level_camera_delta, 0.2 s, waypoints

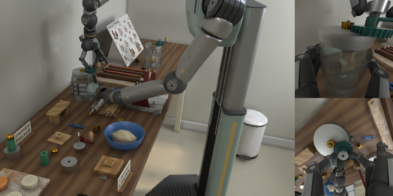R -258 600 1469, 0 100 1, 71 -1 71, 31, tips 0 -26 144, 23 87 141, 0 23 146, -23 88 141. L -294 706 1455, -68 9 72, 73 -1 69, 114, tips 0 67 146, 23 -64 147, 0 -65 147, -23 -65 147. Base. Camera 792, 3 47 88, 100 -6 0

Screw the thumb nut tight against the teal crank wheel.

R500500500500491500501t500500500i500513490m500501500r500508494 L500500500500500500485t500474504i500514502m500513502r500510502 B500500500
